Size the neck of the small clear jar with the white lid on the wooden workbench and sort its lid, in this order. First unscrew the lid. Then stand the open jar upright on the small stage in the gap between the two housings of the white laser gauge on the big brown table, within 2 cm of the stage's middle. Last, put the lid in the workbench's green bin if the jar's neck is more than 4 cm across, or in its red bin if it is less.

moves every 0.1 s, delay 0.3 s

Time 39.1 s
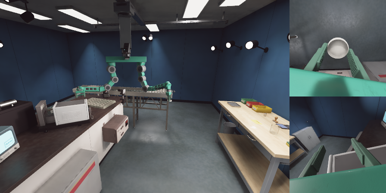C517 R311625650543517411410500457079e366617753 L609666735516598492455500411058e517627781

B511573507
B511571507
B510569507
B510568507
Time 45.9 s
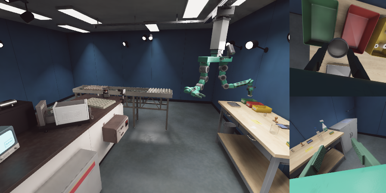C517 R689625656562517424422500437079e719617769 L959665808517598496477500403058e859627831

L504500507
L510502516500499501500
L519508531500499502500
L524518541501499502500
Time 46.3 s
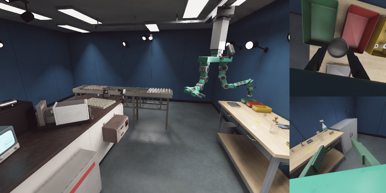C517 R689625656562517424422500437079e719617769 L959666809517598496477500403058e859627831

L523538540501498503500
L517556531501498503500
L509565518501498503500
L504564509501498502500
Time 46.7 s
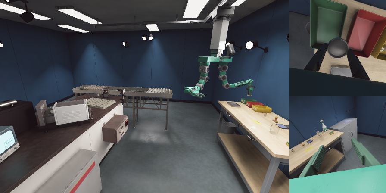C517 R689625656562517424422500437079e719617769 L967671821514599497479500402058e866625834

L501555503501498501500
L500543501
L500530500500499500500
L500518499
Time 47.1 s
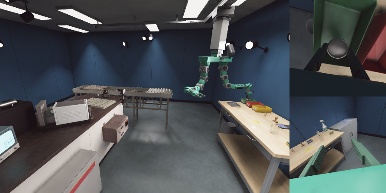C517 R689625656562517424422500437079e719617769 L970698828509600498482500402058e871624834

L500508499
hold
hold
hold
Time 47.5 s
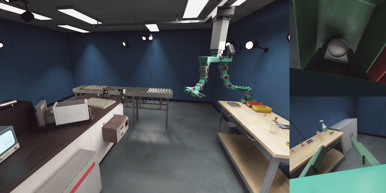C517 R689625656562517424422500437079e719617769 L970706828509600498483500401058e872624834

L501500500500500501517
hold
hold
L499500500
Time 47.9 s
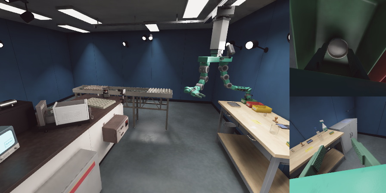C517 R689625656562517424422500437079e719617769 L970707828508600498483500402058e872624834

hold
hold
L500499500
L500495500
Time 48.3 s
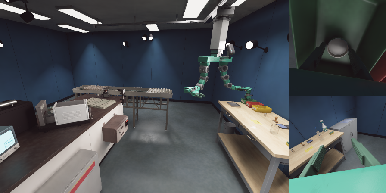C517 R689625656562517424422500437079e719617769 L970707828508600498483500402076e873624834

L500488500
L500476500
L499465500
L496456501
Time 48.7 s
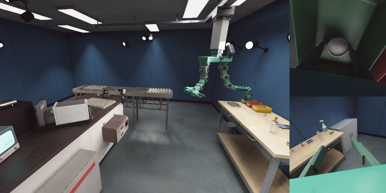C517 R689625656562517424422500437079e719617769 L970703828508600498483500402076e872624834

L492450501
L488448502
L485451503
L486464503
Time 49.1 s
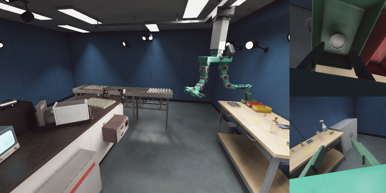C517 R689625656562517424422500437079e719617769 L968685828509600498483500402076e868625835

L490477502
L495489501
L498496500
hold
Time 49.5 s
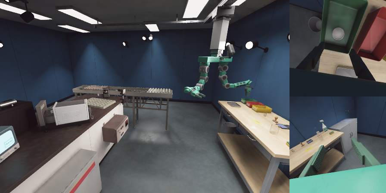C517 R689625656562517424422500437079e719617769 L963672829509600498483500402076e865625835

hold
hold
hold
hold
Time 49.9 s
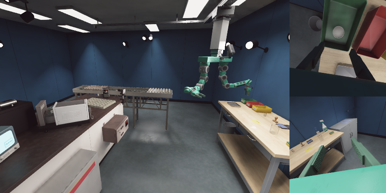C517 R689625656562517424422500437079e719617769 L963672829508600498483500402076e865625835

hold
hold
hold
hold
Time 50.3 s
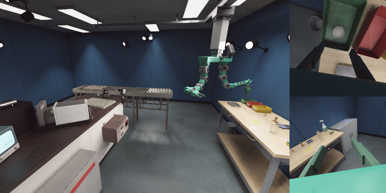C517 R689625656562517424422500437079e719617769 L963672829508600498483500402076e865625835

hold
hold
hold
hold
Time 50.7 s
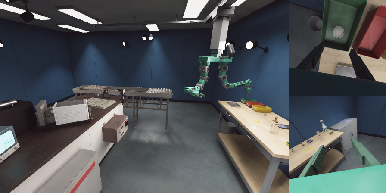C517 R689625656562517424422500437079e719617769 L963672829508600498483500402076e865625835

done
